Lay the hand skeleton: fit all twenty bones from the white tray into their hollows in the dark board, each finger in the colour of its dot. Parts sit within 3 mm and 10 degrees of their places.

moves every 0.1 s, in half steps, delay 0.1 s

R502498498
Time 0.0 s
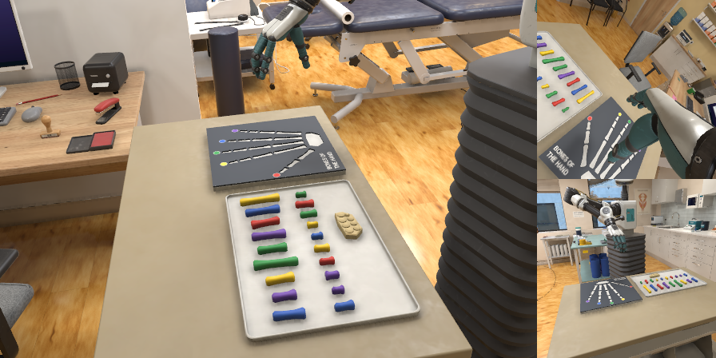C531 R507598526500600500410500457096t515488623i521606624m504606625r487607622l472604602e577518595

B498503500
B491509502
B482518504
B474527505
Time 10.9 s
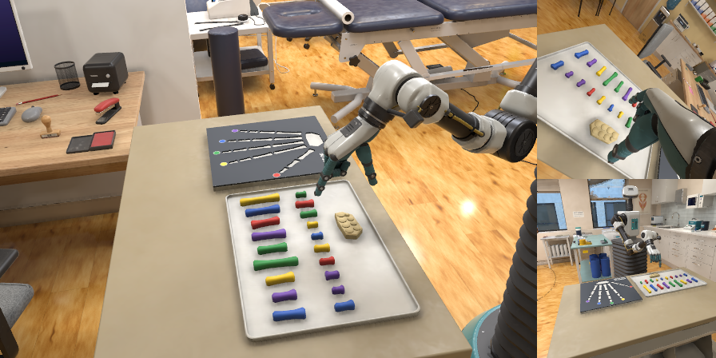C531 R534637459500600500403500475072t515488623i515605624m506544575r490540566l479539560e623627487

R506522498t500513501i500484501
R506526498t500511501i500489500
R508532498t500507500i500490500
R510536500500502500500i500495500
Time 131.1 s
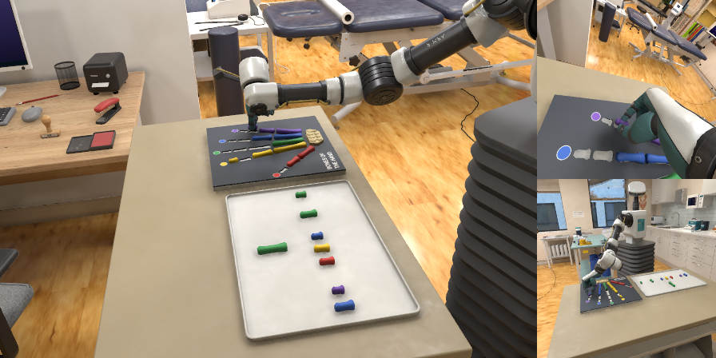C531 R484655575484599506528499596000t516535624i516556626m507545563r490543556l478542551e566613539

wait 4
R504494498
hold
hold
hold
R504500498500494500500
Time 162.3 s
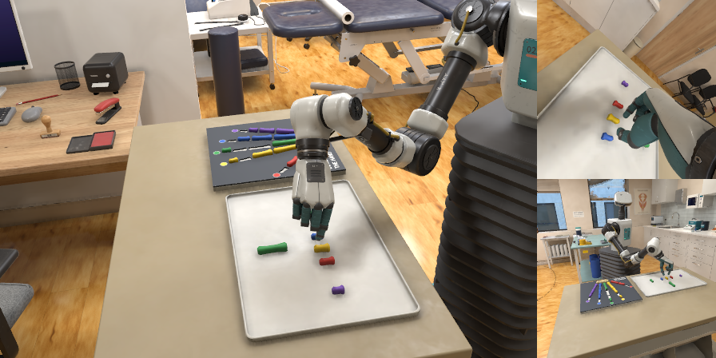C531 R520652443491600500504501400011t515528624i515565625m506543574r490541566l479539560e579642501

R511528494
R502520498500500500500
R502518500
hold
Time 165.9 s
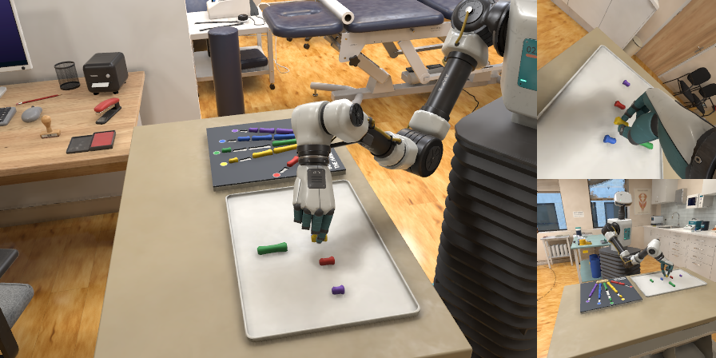C531 R518653444491600500503501400000t515535624i516556625m506545563r490542556l478542551e579642502

R433480612506484499500
R432490625505486497500
R434494629505486497500
R437494631502488498500
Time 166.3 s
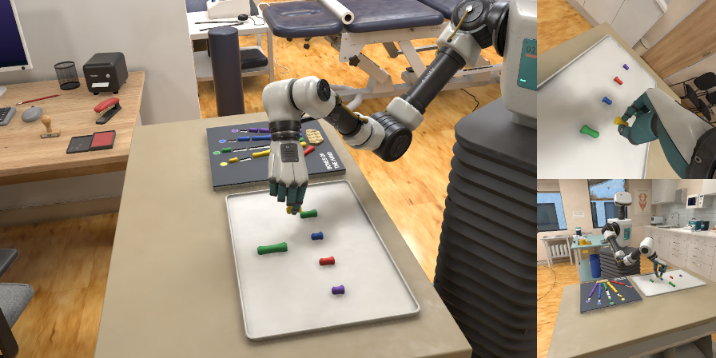C531 R506649465491600504513505401000t515535624i516556625m506545563r490542556l478542551e564638519

R439496634500488498500
R445496635498490498500
R447496635498492498500
R451496638498494500500
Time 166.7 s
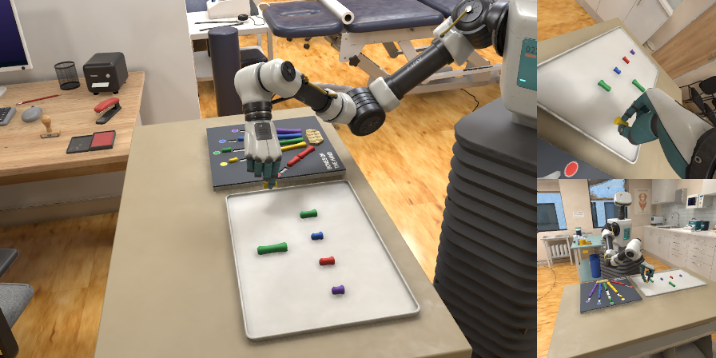C531 R494649490493600504521505402000t515535624i516556625m506545563r490542556l478542551e555631542

R452498640496496499500
R457500635494496501500
R462502628493496503500
R472508605495498503500
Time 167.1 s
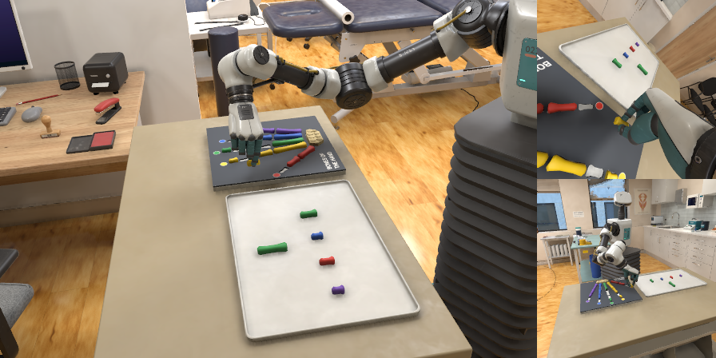C531 R484649516493600501525502403000t515535624i516556625m506545563r490542556l478542551e551622561

R481518580495498503500
R490524549
R498522522
R503514505
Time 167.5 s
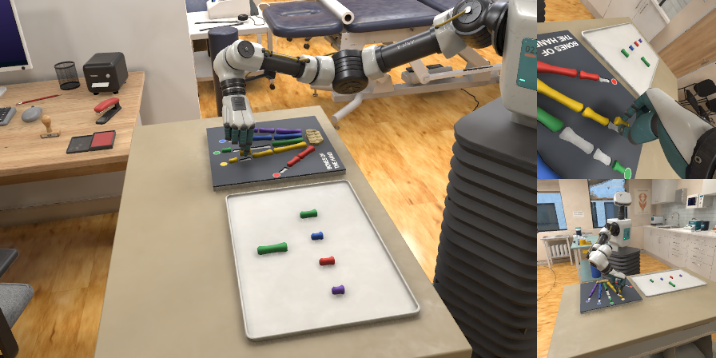C531 R479653533491600497526499403000t515535624i516556625m506545563r490542556l478542551e551616568

R504506499
hold
hold
hold
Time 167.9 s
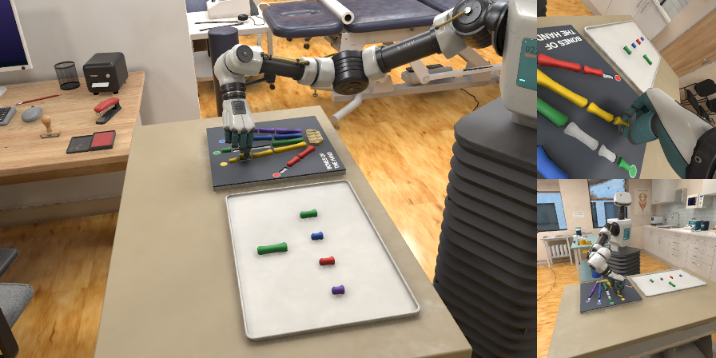C531 R479655534491600497526500403000t515535624i516556625m506545563r490542556l478542551e551617568

hold
hold
R504494499
R506492499
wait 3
R502500500
R502504500500498500500
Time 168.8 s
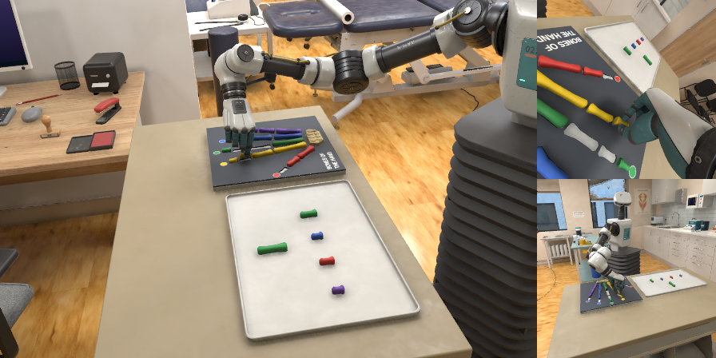C531 R479655533491600497526500403000t515535624i516556625m506545563r490542556l478542551e552617569

R502506498
R502504498
hold
hold
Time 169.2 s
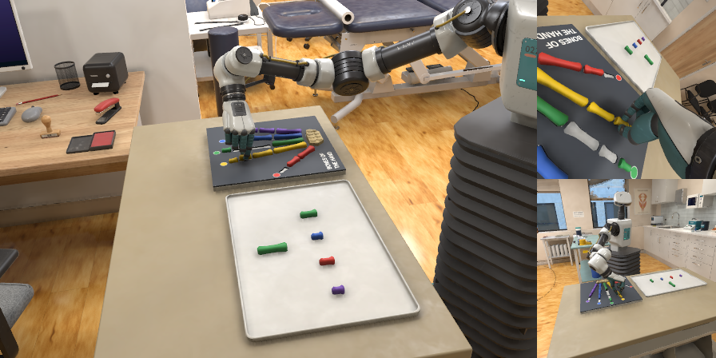C531 R479656533492600497527500404000t515535624i516556625m506545563r490542556l478542551e551617568

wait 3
R504498501
hold
hold
Rt501505498i501495498
Rt500499500i500499500
Rt500498500i500502500
Rt500497500i499504500
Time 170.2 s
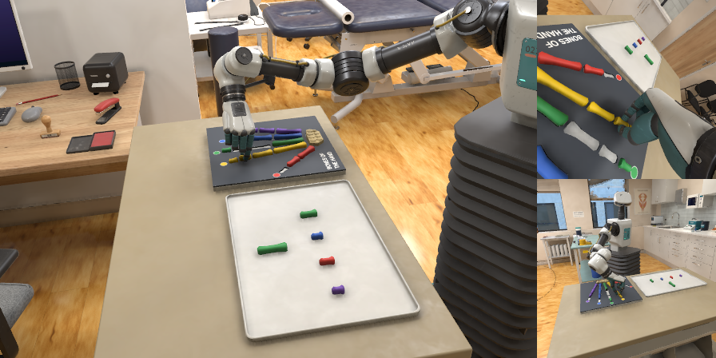C531 R479656533491600497527499404002t515534624i516556625m506545563r490542556l478542551e551617567

R504498501t500494500i499509500m500500502r500499502l500499501
Rt500493500i499511500m500500504r500497503l500500503
Rt500493500i499510500m500499504r500499506l500499503
Rt500495500i499507500m500499507r500500504l501498506
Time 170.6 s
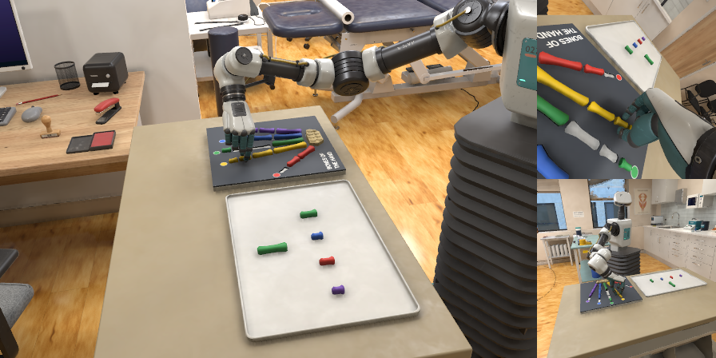C531 R479657534491600497527500404010t515529624i515563625m507545565r490541558l478541552e551617568

R504492501r500499503
R504480501t500502500i500501500m500500506r500500504l501499504
R506468489t501508499i501494499m500500502r500500502l500500501
R509462471502500500500t501513498i502489498m500500497r500501499l500500498
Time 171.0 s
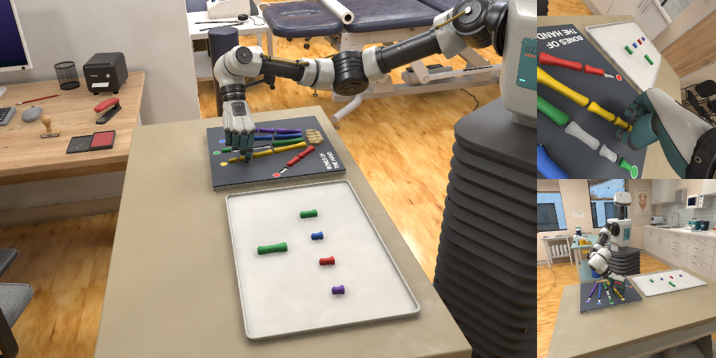C531 R479656534492600497527500404017t515525624i515570625m507544572r490540563l479539558e551617568

R516468444t500501501i500498501m500500501r500500501l500500501
R524476417504500501500t500499501i500502501
R532486394504500501500t500502500i500498500m500500501r499500500l501500500
R537490378506502501500t500497500i499500500m499500501r500500501l500500501
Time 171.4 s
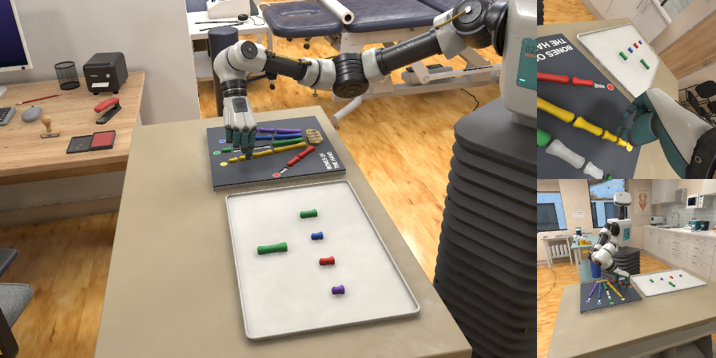C531 R481650524491600499527501404008t515531624i516565625m507543573r491540565l479539559e551619565

R543494367r500500501
R547494364504502503500l500500501
R551496365503504505500
R552494369i500501500
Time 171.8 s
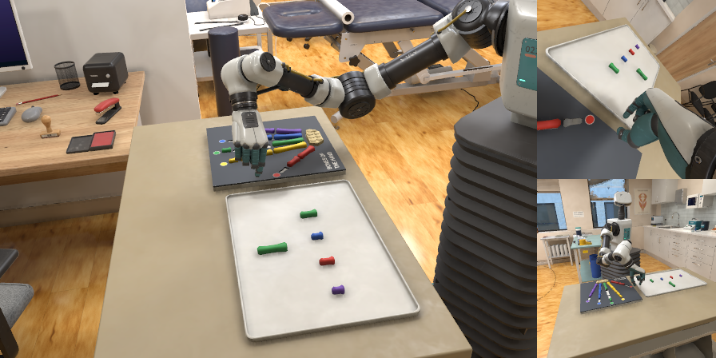C531 R488650500491600502526504404010t515529624i515565625m506543574r490540566l479539560e552627549

R556496371499506504500
R558496370499506506500
R560498372499508506500
R564496373497508506500
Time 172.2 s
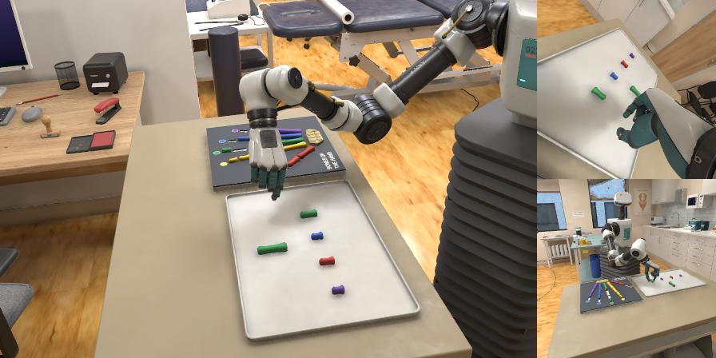C531 R498650475488599503522506403011t515528624i515565625m506543574r490540566l479539560e559635529

R568498375495508505500
R571498378495510505500
R570502384495510505500
R566504396493512505500
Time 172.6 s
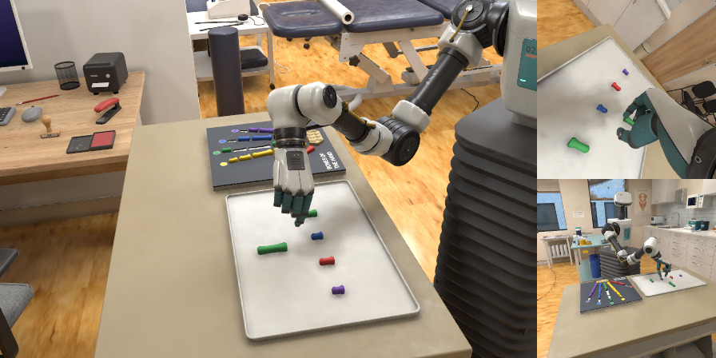C531 R510650451485599501516504401011t515528624i515565625m506543574r490540566l479539560e571639507

R557514416493510503500
R544522441495508503500
R528528464498504502500
R515528484
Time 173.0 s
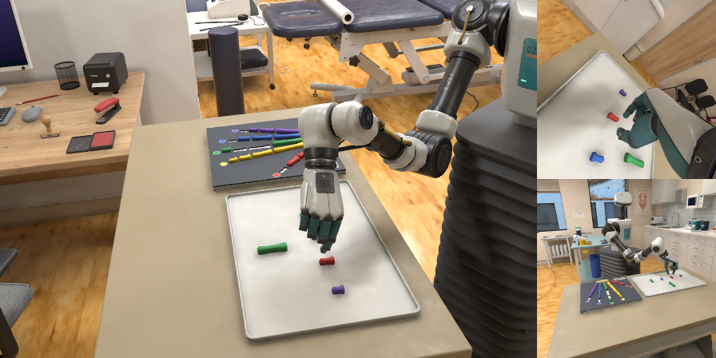C531 R521652434483599499510500400011t515528624i515565625m506543574r490540566l479539560e584640493

R505524495
R502520498
R504512501
R504506501
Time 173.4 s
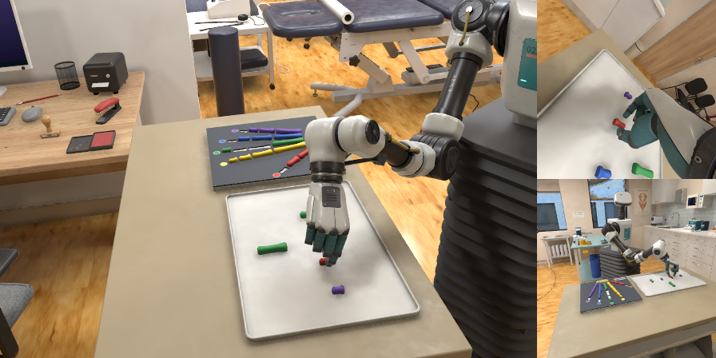C531 R523658432483598499509500400011t515528624i515565625m506543574r490540566l479539560e587641493

hold
hold
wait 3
R502494500
R500494500
